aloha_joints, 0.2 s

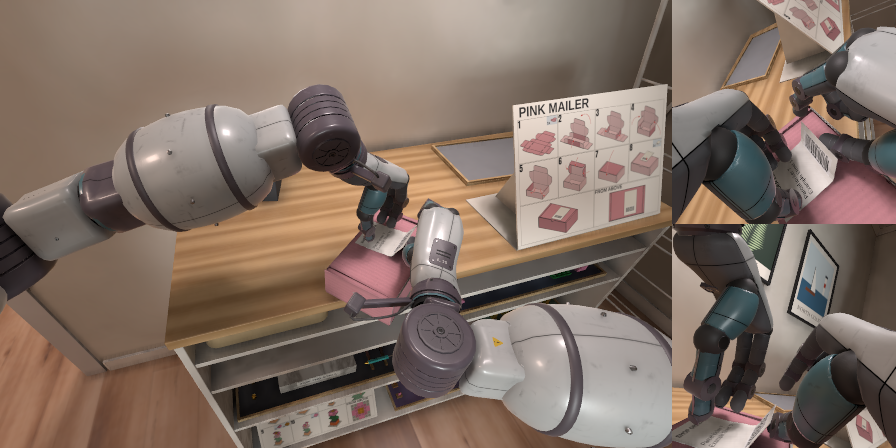R joints 85 46 -85 135 -32 -99 104, 676 -112 121, 82 0 -57, 53 -35 77, 17, tips 21 31 153, 23 83 155, 9 54 93. L joints 100 35 -70 113 59 -73 35, 697 -43 106, -1 -1 -100, -77 64 0, 36, tips 22 -30 153, 30 -86 154, 6 -86 154. Torso joints 412. Base. Head 4 41. Camera 230 5 512, 75 5 -66, 7 -100 0
[1.749, 0.602, -1.225, 1.965, 1.025, -1.268, 0.613, 0.30, 0.022, -0.030, 0.153, 0.030, -0.086, 0.154, 0.006, -0.086, 0.154, 1.478, 0.803, -1.484, 2.353, -0.560, -1.731, 1.819, 0.14, 0.021, 0.031, 0.153, 0.023, 0.083, 0.155, 0.009, 0.054, 0.093, 0.412, 0.000, 0.000, 0.000, 0.071, 0.715]

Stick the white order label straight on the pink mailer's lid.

[1.748, 0.604, -1.225, 1.968, 1.018, -1.265, 0.615, 0.30, 0.022, -0.029, 0.153, 0.029, -0.086, 0.154, 0.006, -0.086, 0.154, 1.478, 0.803, -1.484, 2.353, -0.560, -1.730, 1.819, 0.14, 0.022, 0.031, 0.153, 0.023, 0.082, 0.155, 0.009, 0.054, 0.093, 0.412, 0.000, 0.000, 0.000, 0.073, 0.715]
